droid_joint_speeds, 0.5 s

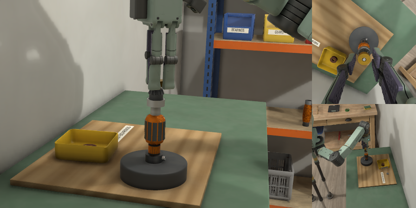R joints 60 105 -65 102 -69 110 -165, 669 -47 1019, 0 1 -100, -56 83 1, 35. Torso joints 606. Camera 502 691 1160, 21 -95 -24, -97 -23 3

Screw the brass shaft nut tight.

[0.00, 0.00, 0.00, 0.00, 0.00, 0.00, 0.00, 0.84, 0.000]
